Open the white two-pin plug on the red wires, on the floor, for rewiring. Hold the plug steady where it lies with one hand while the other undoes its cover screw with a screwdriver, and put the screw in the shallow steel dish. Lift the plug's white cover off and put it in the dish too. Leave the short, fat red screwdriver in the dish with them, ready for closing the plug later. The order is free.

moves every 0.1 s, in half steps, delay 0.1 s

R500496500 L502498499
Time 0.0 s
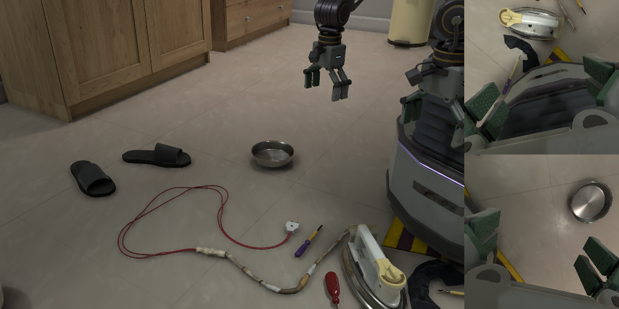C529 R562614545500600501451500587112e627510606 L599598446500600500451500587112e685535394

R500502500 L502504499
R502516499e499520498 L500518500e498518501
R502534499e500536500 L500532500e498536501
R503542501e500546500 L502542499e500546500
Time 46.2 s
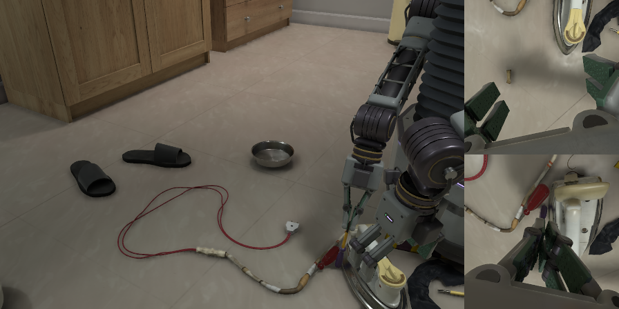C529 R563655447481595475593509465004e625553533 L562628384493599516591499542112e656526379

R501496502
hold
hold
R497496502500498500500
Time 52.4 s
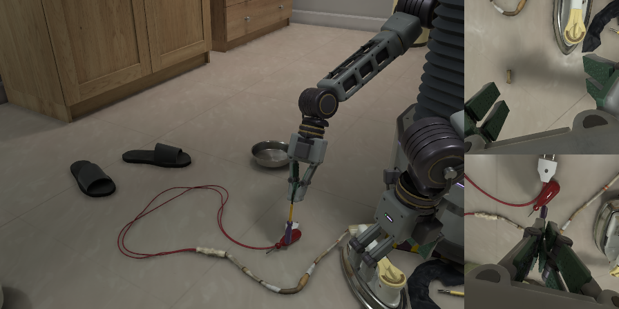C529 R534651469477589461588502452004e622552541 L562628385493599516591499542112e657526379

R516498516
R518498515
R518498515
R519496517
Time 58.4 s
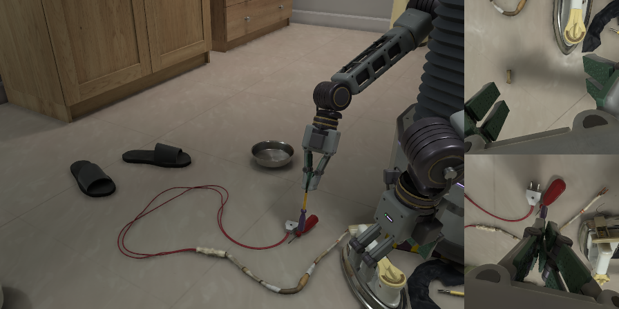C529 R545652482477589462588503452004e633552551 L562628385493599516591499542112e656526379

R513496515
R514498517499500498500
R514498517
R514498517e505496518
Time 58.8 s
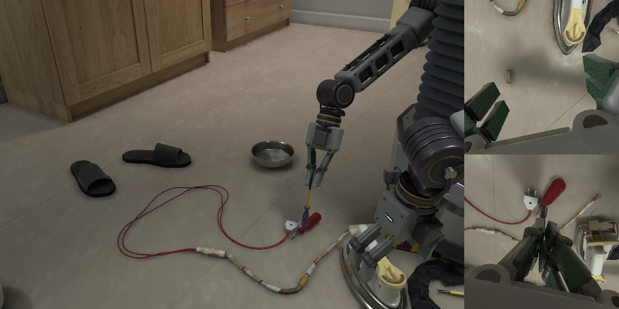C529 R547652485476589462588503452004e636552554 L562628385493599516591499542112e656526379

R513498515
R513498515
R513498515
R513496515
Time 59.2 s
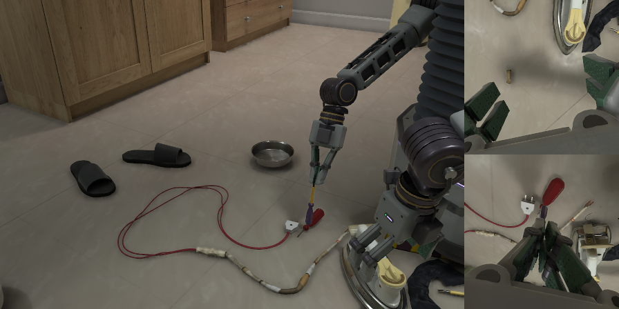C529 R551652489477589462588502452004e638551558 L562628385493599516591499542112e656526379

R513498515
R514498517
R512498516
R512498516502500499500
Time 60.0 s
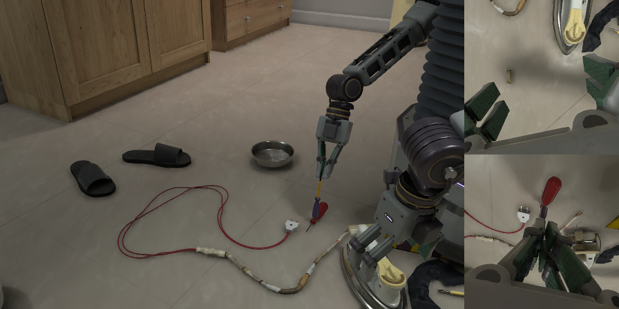C529 R556652496477590462588502452004e643550563 L562628385493599516591499542112e656526379

hold
hold
R501488497
R501476495
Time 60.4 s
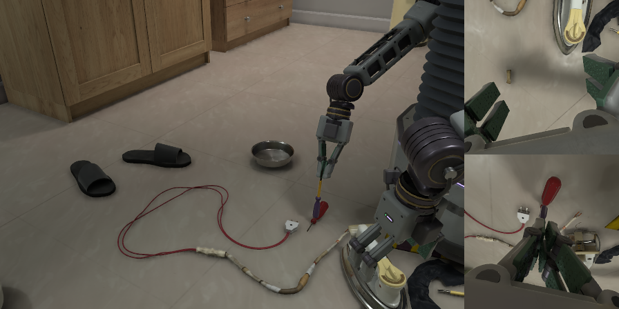C529 R556652496477590462588502452004e643550563 L562628385493599516591499542112e656526379

R501460490e508496509
R501448486498498501500
R501450486500492504500
R502462487502486508500
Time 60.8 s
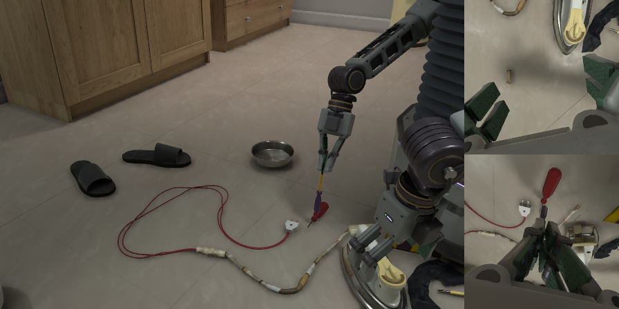C529 R556644494477590462588502453004e645549565 L562628385493599516591499542112e656526379

R501478490505480513500
R499492491505474518500
R500500493505470518500
R499500494506470519500
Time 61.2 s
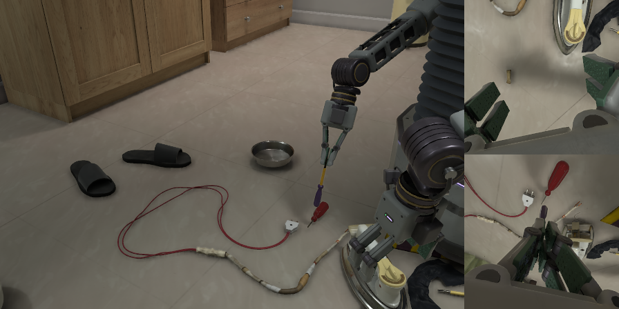C529 R557640492475589462593510463004e645548568 L562628385493599516591499542112e656526379

R499500494506470519500
R499498494506468519500e473492525
R499498494506468519500
R501500495506470519500
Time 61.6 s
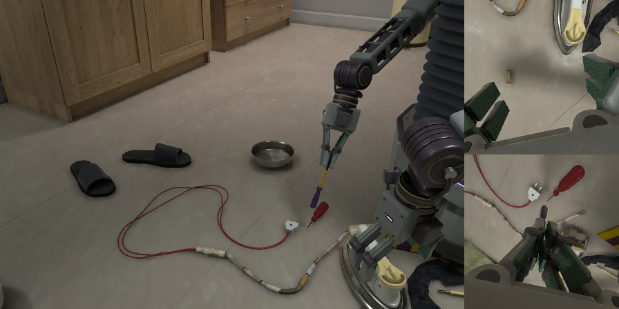C529 R556640490472587460596526489004e641546572 L562628385493599516591499542112e656526379

R501500495505470518500
R499500494505468518500
R499500494506468519500
R500500493506470519500
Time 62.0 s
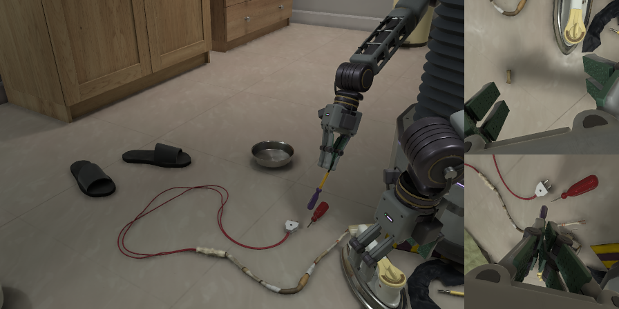C529 R556641489470585457591539513004e636545577 L562628385493599516591499542112e656526379

R499498494506470519500e468490516
R499498494506470519500
R500500496506470519500
R500500496506468519500
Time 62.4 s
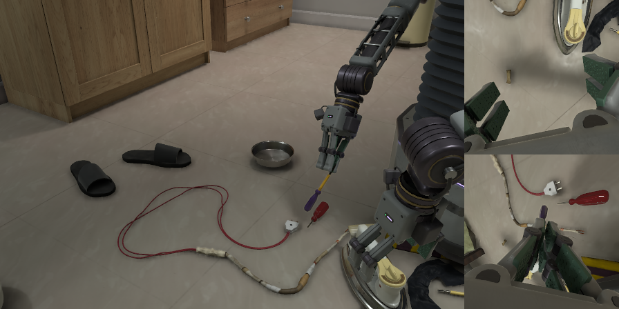C529 R556641487468583454579551535004e630543580 L562628384493599516591499542112e656526379

R500498493508468518500
R500500493508470518500
R499500494506470519500
R499500494506470519500
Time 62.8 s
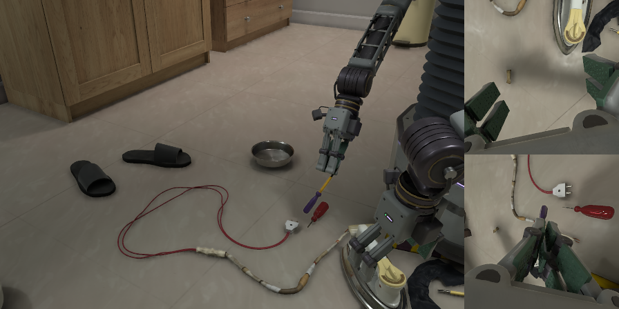C529 R555642486467581451560558555004e624541582 L562628385493599516591499542112e656526379

R498502492508470518500
R501504490509470520500
R499506491510470522500
R499508491512472521500
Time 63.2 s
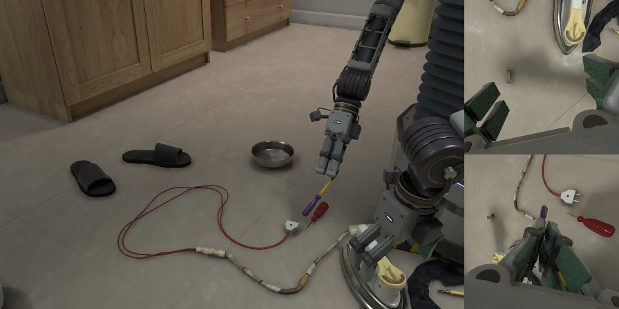C529 R555643484467579448537561570004e618539583 L562628385493599516591499542112e656526379

R498508488512472521500
R499510487512472521500e477502488
R499508487512472521500
R500508488514472520500
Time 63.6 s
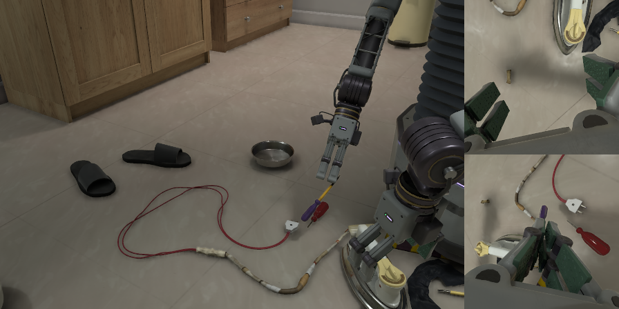C529 R554646481466578448511558580004e614540581 L562628385493599516591499542112e656526379

R500508488512474521500
R500510488512474521500
R498510488512472521500
R498508488512472521500
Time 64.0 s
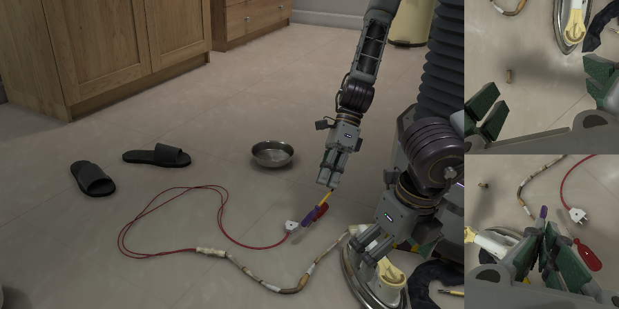C529 R555648479464578448489552585004e612540578 L562628385493599516591499542112e656526379

R499508489512472521500
R500510488512472521500
R500510488512472521500
R500508488512472521500
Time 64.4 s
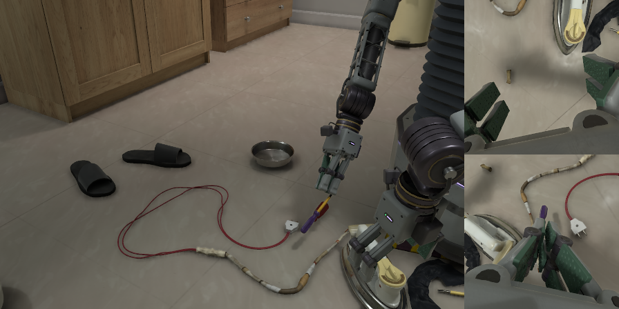C529 R554651476463577448461538584004e609541575 L562628385493599516591499542112e656526379

R499508489512474521500
R498508488512474521500
R499510487512472521500
R499510489512472521500
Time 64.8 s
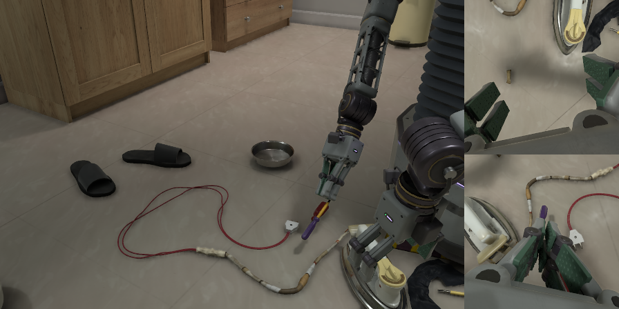C529 R554653473462576447439523576004e607542571 L562628385493599516591499542112e656526379

R499510489512472521500
R500510488511474519500
R499518491509480516500
R499524494507486512500
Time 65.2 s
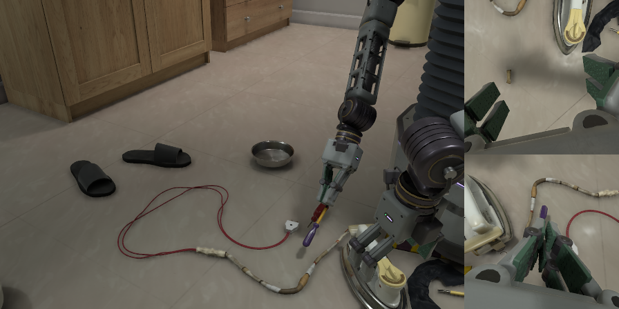C529 R553657471462575446422506563004e606543567 L562628385493599516591499542112e656526379

R500530496
R499532498
R500526500
R501516502
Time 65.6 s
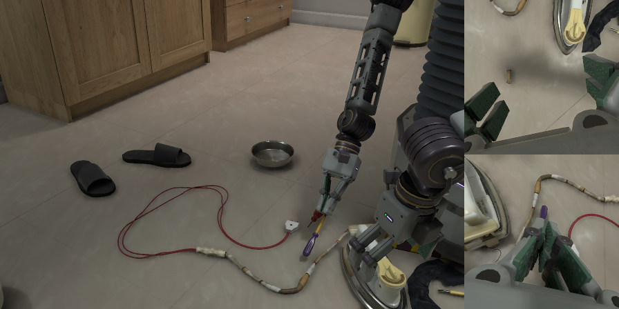C529 R553663470462575446418500558004e608546560 L562628385493599516591499542112e656526379

hold
R501500502
hold
hold
R501500502
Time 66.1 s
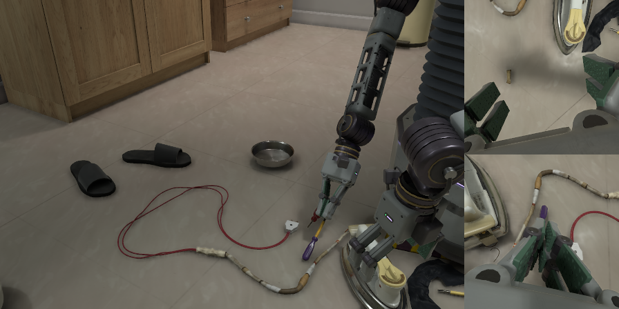C529 R553666470462575446419500558004e610547558 L562628385493599516591499542112e656526379

R501506502499498503500
R502514503
R503518505
R503522505
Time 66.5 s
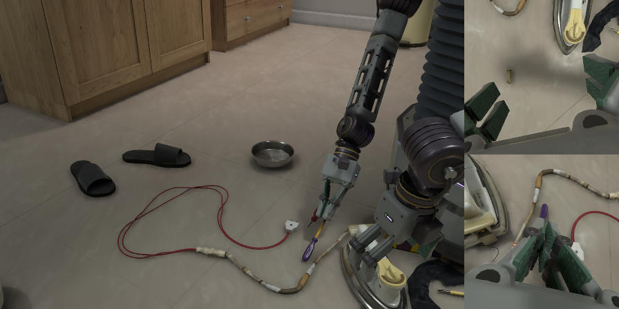C529 R553668470461574445418500557004e612548556 L562628385493599516591499542112e656526379

R504524507
R504522507
R503520505
R502520503
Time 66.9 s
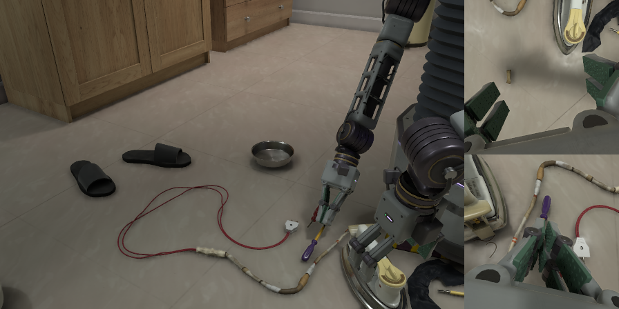C529 R554673472461574445418500557004e615550550 L562628385493599516591499542112e656526379

R501518502
R501516502
R500514500
R500512500
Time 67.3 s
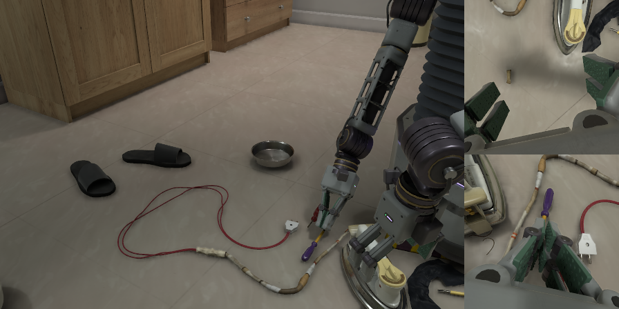C529 R555678472461574445418500557004e616551543 L562628385493599516591499542112e656526379

R500506500
R501502502
hold
hold
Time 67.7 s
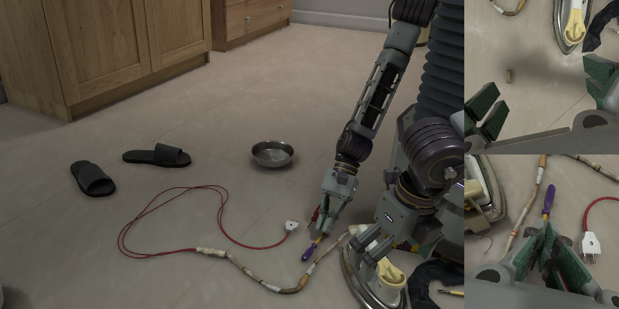C529 R555680472461574445418500557004e616551539 L562628385493599516591499542112e656526379

hold
R500498500500500500510
R500498500500500500509
hold
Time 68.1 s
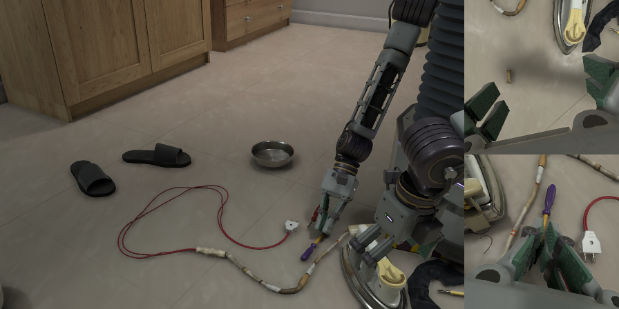C529 R555680473461574445418500557014e616551539 L562628385493599516591499542112e656526379

hold
hold
R500496500
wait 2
R500490500
R500480500
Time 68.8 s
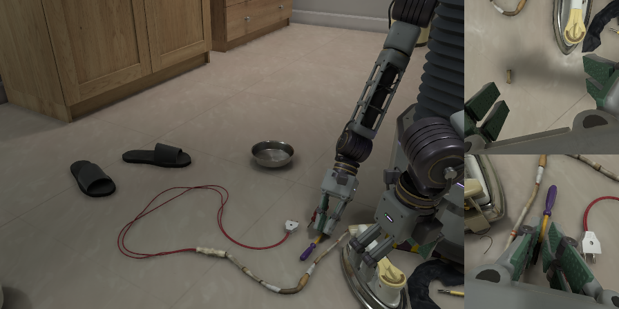C529 R555680472461574445418500557015e616551539 L562628385493599516591499542112e656526379

R499468503
R502460503502498499528
R500464504505498497500
R501476511508498493500
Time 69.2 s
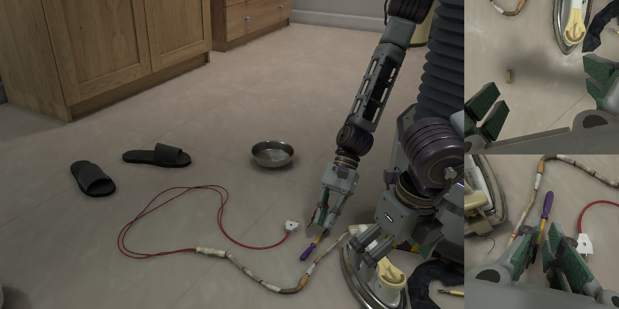C529 R554674473462575446418499557015e615550550 L562628385493599516591499542112e656526379

R501482513508498493500
R500482516509498492500
R499484519513498490500
R496488525517498490500
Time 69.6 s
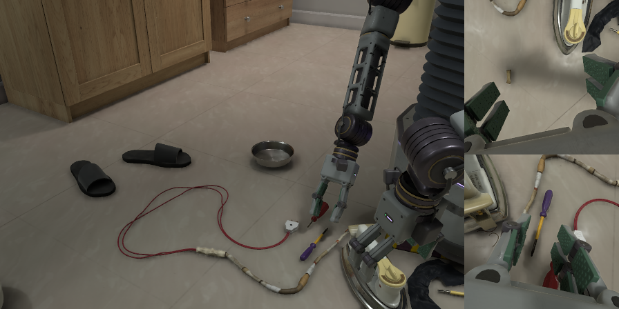C529 R555670474465579449417500556043e603545559 L562628385493599516591499542112e656526379

R497490527519498489500
R497486527520498486500
R495484528522496485500
R493484532523496484500
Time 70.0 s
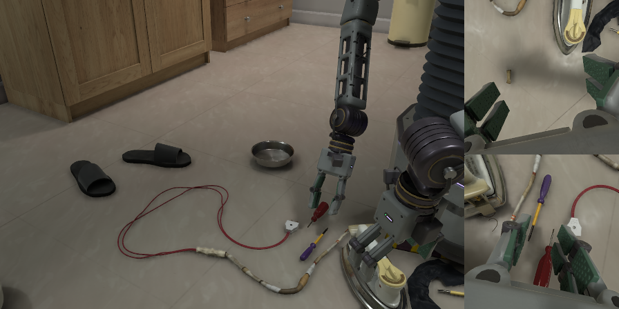C529 R554668480473588461417499555043e587536560 L562628385493599516591499542112e656526379

R493482532525496483500
R493480532527496482500
R493478532527496482500
R494478529525496483500
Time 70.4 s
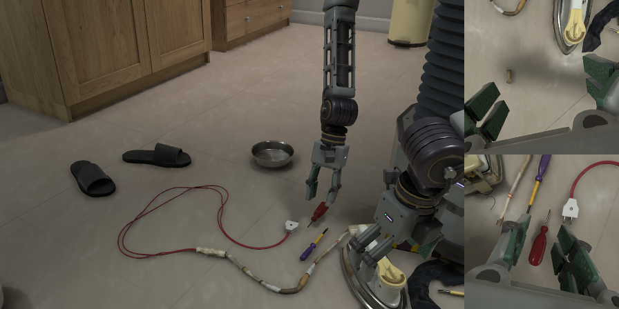C529 R554665487485596477415499553043e574526556 L562628385493599516591499542112e656526379

R495482519521496488500
R496488509514498492500
R498492501
hold
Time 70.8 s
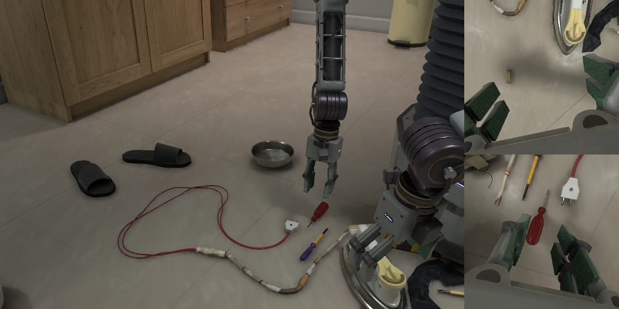C529 R553662492494599491414500551043e568521552 L562628385493599516591499542112e656526379

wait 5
R500496500
hold
hold
R499508494
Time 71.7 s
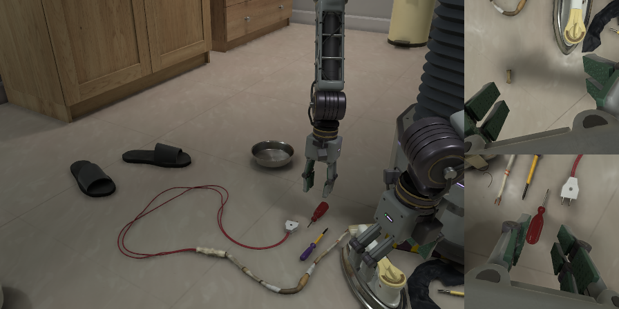C529 R553662492495600492414500551043e568520552 L562628385493599516591499542112e657526379

R498524488
R496544481502502499500
R494556478502504499500
R494556478500504500500
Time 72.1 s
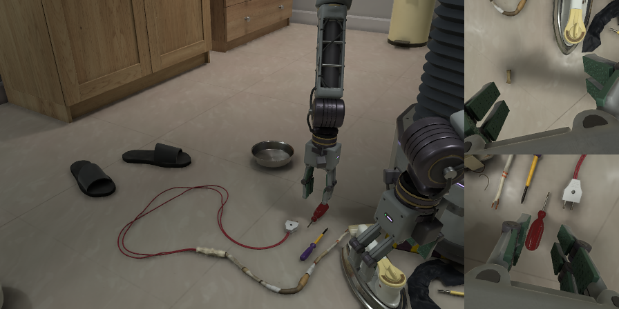C529 R552666490496600492414500551043e571525546 L562628385493599516591499542112e657526379

R496550484
R498540492
R500530496
R499520498
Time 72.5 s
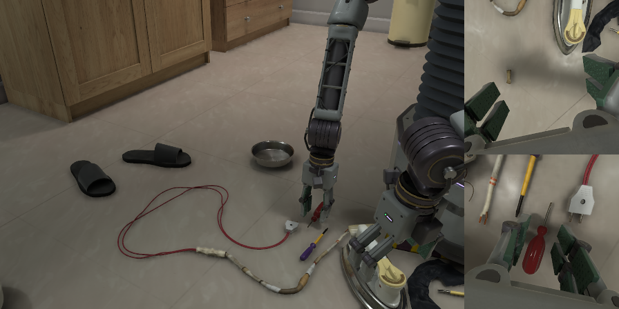C529 R552678486497600493415501553043e581534534 L562628385493599516591499542112e657526379

R500510500
R501502502
R500498500
hold
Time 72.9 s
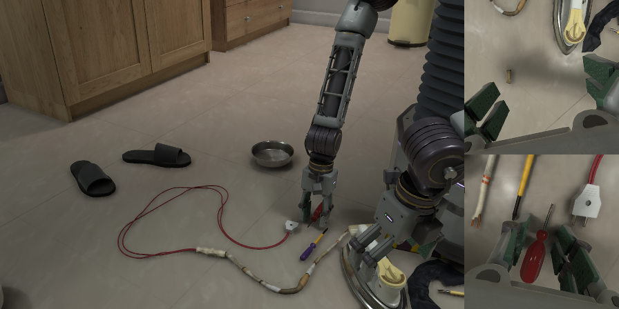C529 R552683486496600493415501553043e586538529 L562628385493599516591499542112e657526379

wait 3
R501496502
hold
R501494502
hold
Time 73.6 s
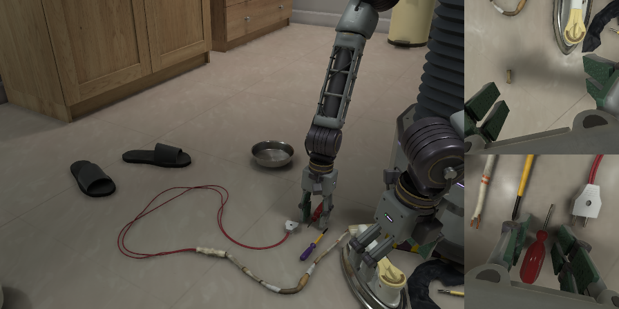C529 R552683486496600493415501553043e586538529 L562628385493599516591499542112e657526379

hold
R503496501
R503496501500500500479
hold
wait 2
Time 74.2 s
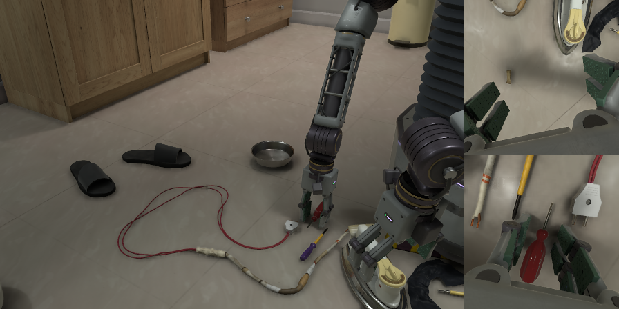C529 R552683487496600493415501553043e585537529 L562628385493599516591499542112e657526379

hold
hold
hold
hold
R500496500500500500493
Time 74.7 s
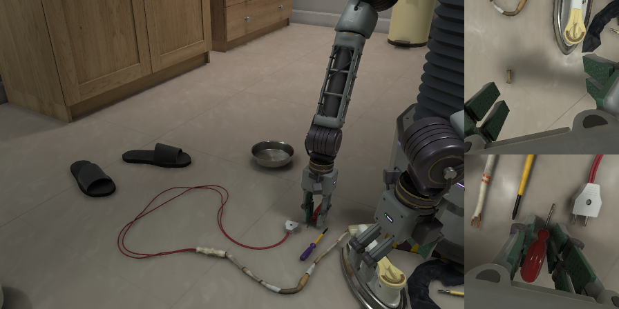C529 R552683487496600493415501553028e585538529 L562628385493599516591499542112e656526379

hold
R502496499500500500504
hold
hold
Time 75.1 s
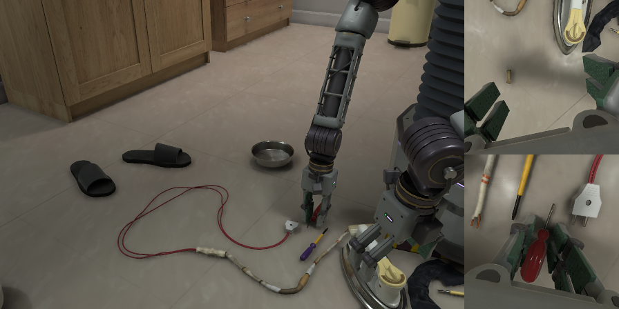C529 R552683486496600493415501553028e586538529 L562628385493599516591499542112e657526379

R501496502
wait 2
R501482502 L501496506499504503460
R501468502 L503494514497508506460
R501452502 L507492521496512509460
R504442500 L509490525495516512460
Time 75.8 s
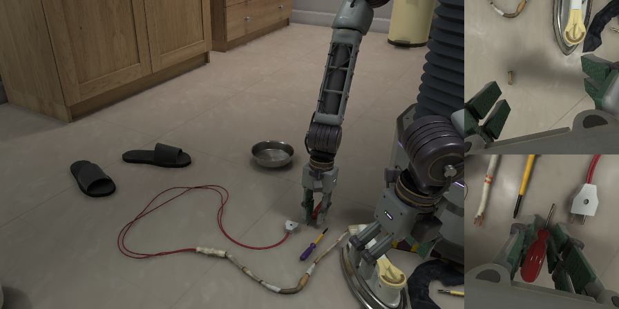C529 R551680487496600493415500553028e582535533 L562627386492599515592502539103e658527378

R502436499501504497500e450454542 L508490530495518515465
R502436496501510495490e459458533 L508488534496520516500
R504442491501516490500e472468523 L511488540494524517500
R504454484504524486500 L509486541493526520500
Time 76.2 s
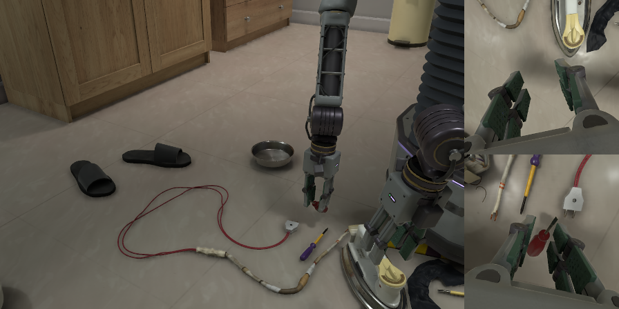C529 R552667486497600493417501556029e571526543 L564626392483598513596513526050e665528374

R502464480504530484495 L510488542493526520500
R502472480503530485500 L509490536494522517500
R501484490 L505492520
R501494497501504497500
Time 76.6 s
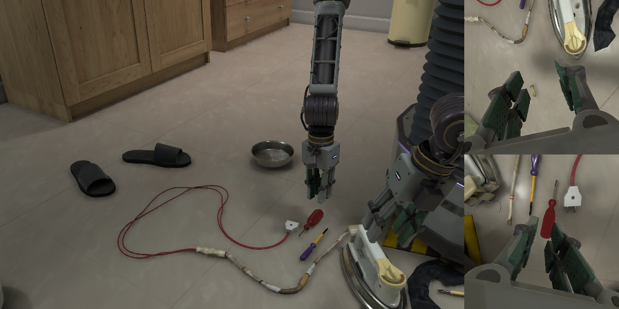C529 R552660483505600495428507569021e569523544 L565624400473596512596526509050e672529372

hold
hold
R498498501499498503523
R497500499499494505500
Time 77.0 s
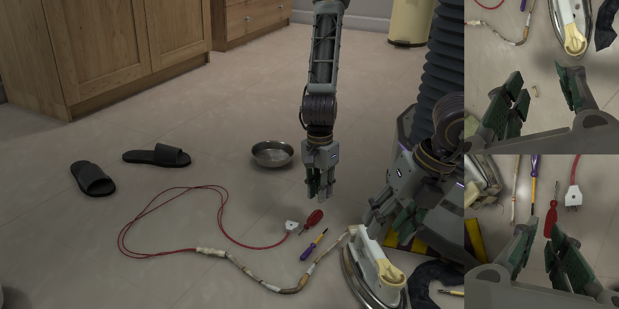C529 R552659482508600495432509573021e569523544 L566624401471595512596528506050e672529372

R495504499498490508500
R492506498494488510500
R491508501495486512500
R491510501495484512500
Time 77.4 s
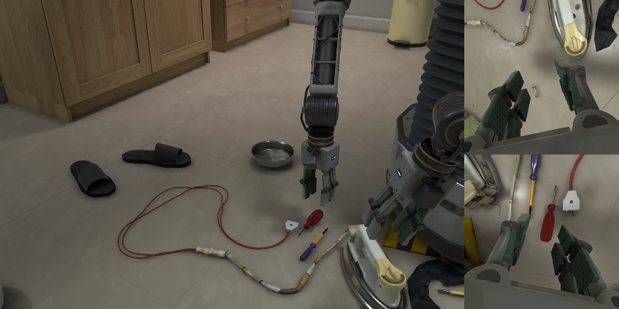C529 R551660481504600494428507569044e569523544 L566623401471595512596528506050e672529372

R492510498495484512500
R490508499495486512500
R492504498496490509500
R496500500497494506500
